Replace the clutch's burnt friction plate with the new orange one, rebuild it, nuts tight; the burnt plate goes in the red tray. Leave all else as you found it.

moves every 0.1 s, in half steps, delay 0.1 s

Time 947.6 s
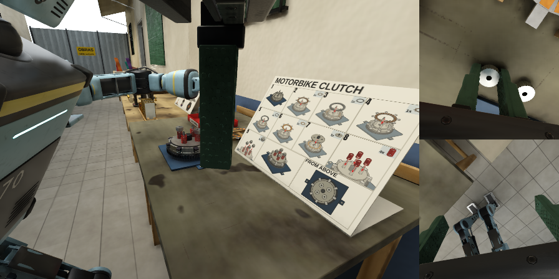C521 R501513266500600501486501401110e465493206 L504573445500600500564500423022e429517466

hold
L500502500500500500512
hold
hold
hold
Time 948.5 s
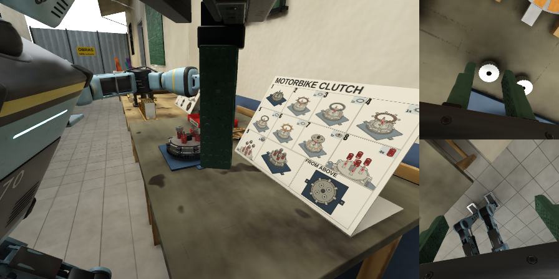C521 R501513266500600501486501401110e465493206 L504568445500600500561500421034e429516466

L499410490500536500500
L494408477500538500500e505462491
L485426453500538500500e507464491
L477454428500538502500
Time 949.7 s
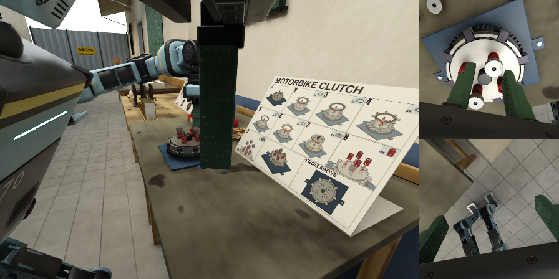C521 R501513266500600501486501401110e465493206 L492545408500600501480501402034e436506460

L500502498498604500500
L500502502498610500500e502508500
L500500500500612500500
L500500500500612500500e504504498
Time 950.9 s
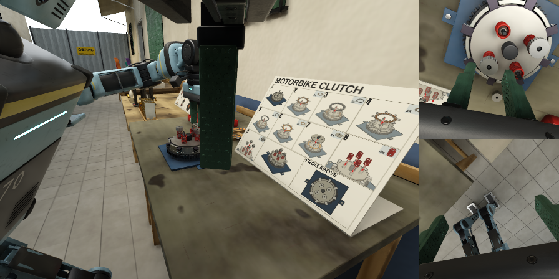C521 R501513266500600501486501401110e465493206 L492545407500600500452500588034e438511460

L500500500498612500500e498504502
L500500500500612500500
L500500500500588500500
L500500500500544500500
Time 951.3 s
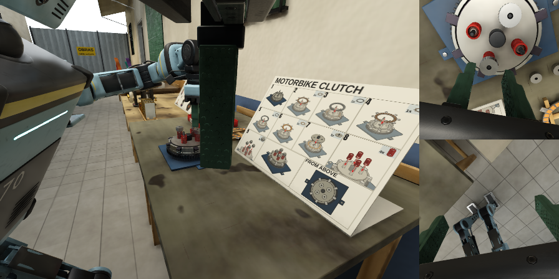C521 R501513266500600501486501401110e465493206 L492546407500600500531500595034e438512459

hold
hold
L500516500500500500500
L500530500
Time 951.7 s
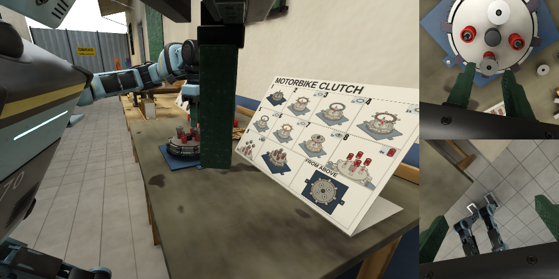C521 R501513266500600501486501401110e465493206 L492546407500600500541500591034e438513459

L500532500
L500524500
L500514500
hold
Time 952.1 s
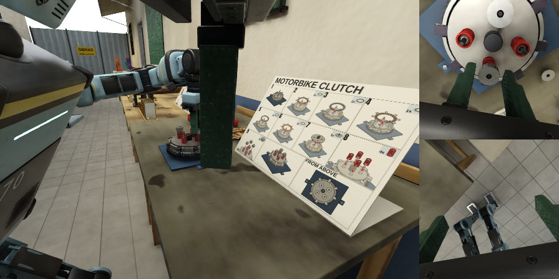C521 R501513266500600501486501401110e465493206 L492552407500600500541500591034e438516460

hold
L500500500500500500476
hold
hold
L500500500
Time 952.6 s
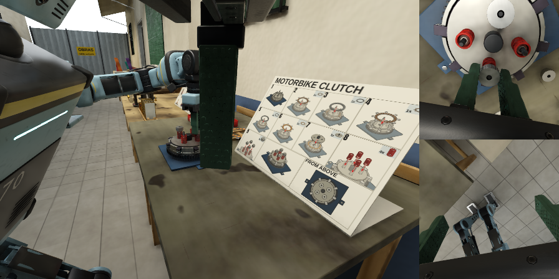C521 R501513266500600501486501401110e465493206 L492552407500600500541500591024e438516460

L500500500500492500500
L500500500500454500500e496492502
L500500500500412500500
L500500500500390500500
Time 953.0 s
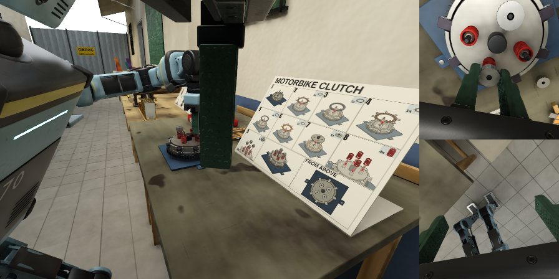C521 R501513266501600501486501401110e465493206 L492552407500600500519500598024e438516460

L500500500502386500500e500496500
L500500500502386500500
L500500500502386500500e496490502
L500500500502388500500
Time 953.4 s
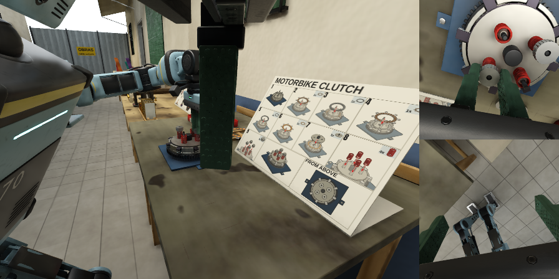C521 R501513266500600501486501401110e465493206 L492552407500600500440500580024e437515460

L500500500502388500500
L500500500500388502500e500496500
L500500500500388502500
L500500500500388500500
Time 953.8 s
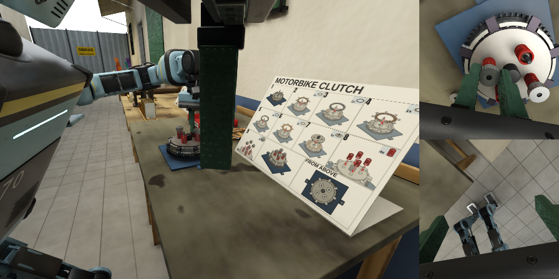C521 R501513266500600501486501401110e465493206 L492552407500600500400500509024e437513460

L500500500502386500500e496490502
L500500500502388502500
L500500500500386500500
L500500500500386500500e496492502
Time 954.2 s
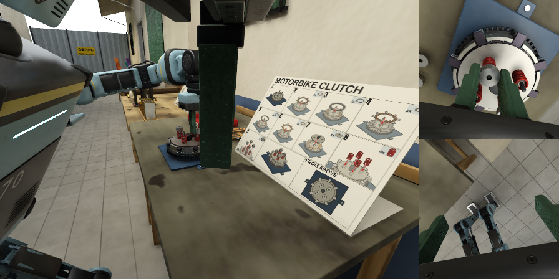C521 R501513266501600501486501401110e465493206 L492552407500600500427500432024e437512460

L500500500500388500500
L500500500500388500500
L500500500502388500500e500494500
L500500500502388500500
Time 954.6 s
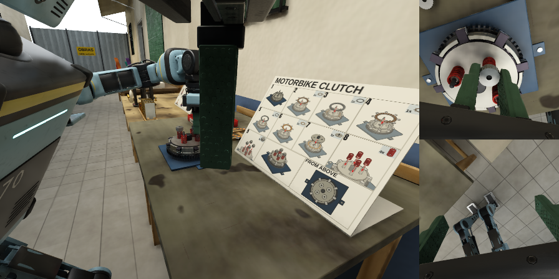C521 R501513266500600501486501401110e465493206 L492552407500600500501500400024e436511460

Re500502500 L500500500500386500500e498490500
L500500500500386500500
L500500500502386502500
L500500500502388502500e500488498
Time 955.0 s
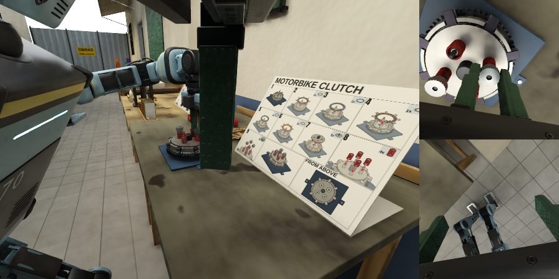C521 R501513266500600501486501401110e465493206 L492552407500600500575500434024e436509461

L500500500500388500500
L500500500500386500500
L500500500502394500500
L500500500502434500500
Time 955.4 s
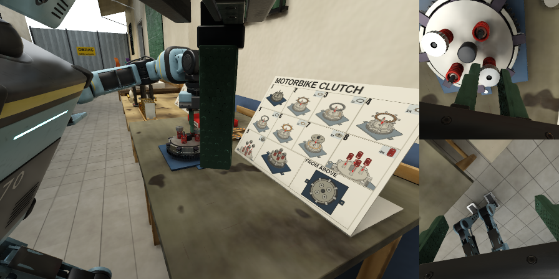C521 R501513266500600501486501401110e465493206 L492552407500600500599500512024e436508461

L500500500500476500500
hold
hold
L500500500500502500510
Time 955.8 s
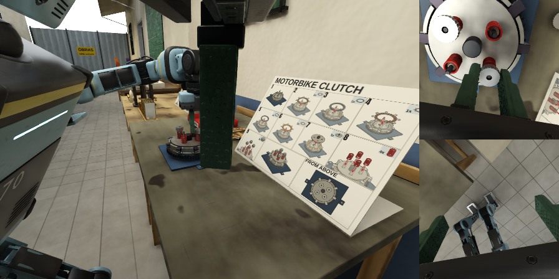C521 R501513266500600501486501401110e465493206 L492552407500600500595500531024e436507460

L500500500500502500508
hold
hold
L500500500500506500500
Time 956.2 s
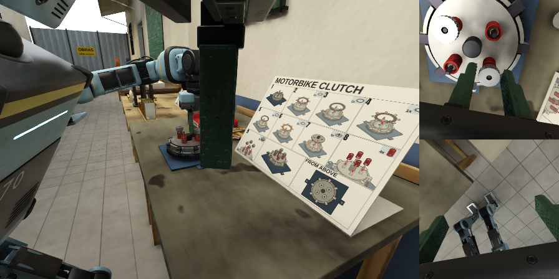C521 R501513266500600501486501401110e465493206 L492552407500600500595500530032e436507460

L500500500500546500500e500498500
L500500500500588500500
L500500500498610500500
L500502500498612500500e500504500
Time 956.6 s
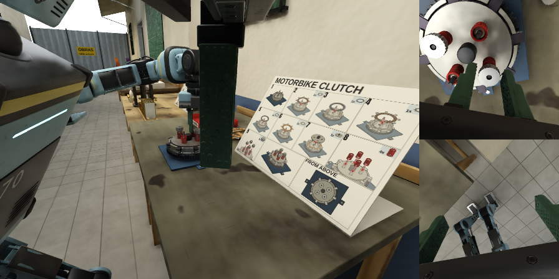C521 R501513266500600501486501401110e465493206 L492552407500600500599500487032e436508460

L500500500500612500500
L500500500500612500500
L500500500500612500500
L500500500500612500500e502506502
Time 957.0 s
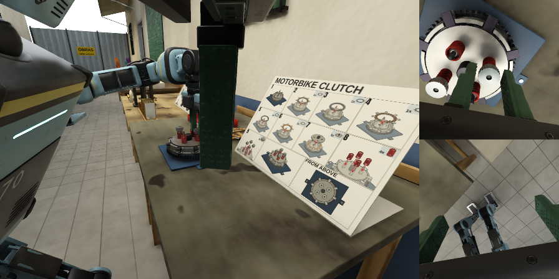C521 R501513266500600501486501401110e465493206 L492552407500600500557500418032e436509460

L500500500500614500500
L500500500500614500500
L500500500500612500500e504502498
L500500500500612500500
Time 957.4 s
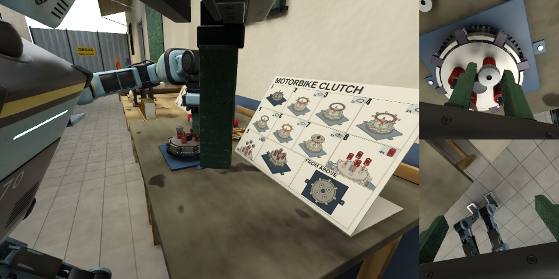C521 R501513266500600501486501401110e465493206 L492552407500600500477500403032e436511460

L500500500500612502500
L500500500500612502500e504504498
L500500500498614500500
L500500500498614500500
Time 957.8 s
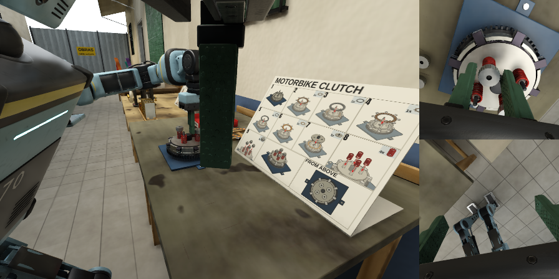C521 R501513266501600501486501401110e465493206 L492552407500600500412500452032e437512460

L500502500500612500500e498504502
L500500500500612500500
L500498500500612500500
L500500500498612500500
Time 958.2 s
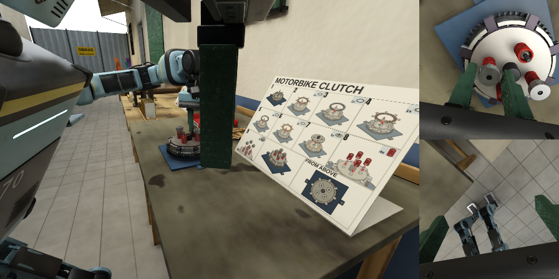C521 R501513266500600501486501401110e465493206 L492552407500600500406500533032e437513460

L500500500498612500500e500500500
L500502500500614500500
L500500500500614500500
L500500500500612500500
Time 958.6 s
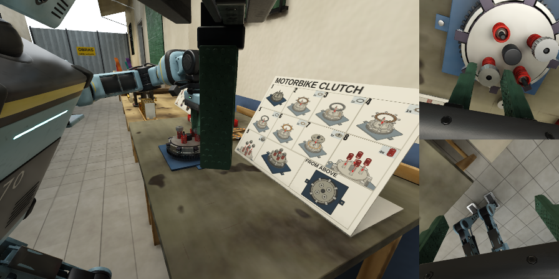C521 R501513266500600501486501401110e465493206 L492552407500600500461500592032e437514460

L500500500498612500500e500502500
L500500500498604500500
L500498500500566500500
L500500500500526500500
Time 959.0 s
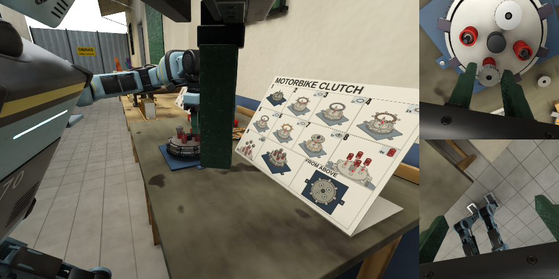C521 R501513266501600501486501401110e465493206 L492552407500600500537500593032e438515460

hold
L500500500500500500478
L500500500500498500500
hold
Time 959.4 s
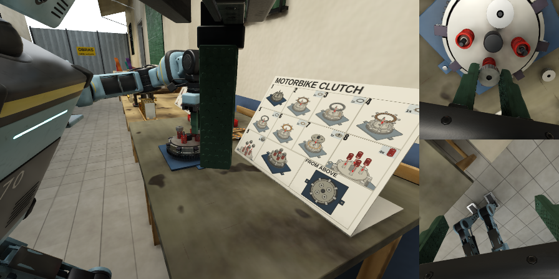C521 R501513266500600501486501401110e465493206 L492552407500600500541500591025e438516460

hold
L500500500500492500500
L500500500500454500500
L500500500500412500500e496492502
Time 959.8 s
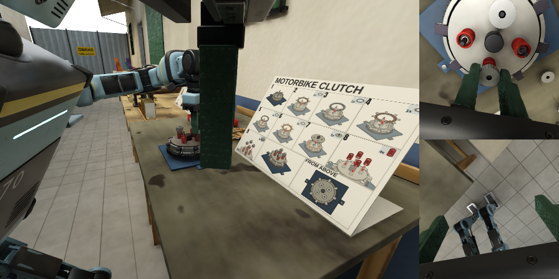C521 R501513266500600501486501401110e465493206 L492552407500600500535500594024e438516460

L500500500502392500500
L500500500502388500500
L500500500502386500500
L500500500502386500500e500494500
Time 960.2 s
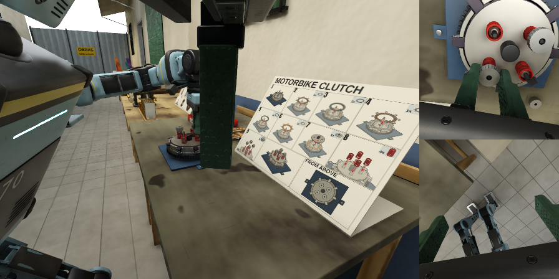C521 R501513266500600501486501401110e465493206 L492552407500600500458500591024e437515460

L500500500502388500500
L500500500502388500500e496490502
L500500500502388500500
L500500500502388502500
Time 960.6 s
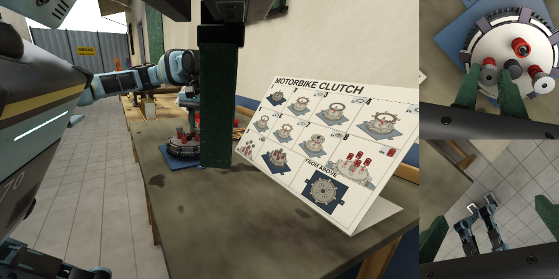C521 R501513266501600501486501401110e465493206 L492552407501600500404501529024e437514460

L500500500500386502500e502492498
L500500500500388500500
L500500500500388500500
L500500500500388500500e496492502
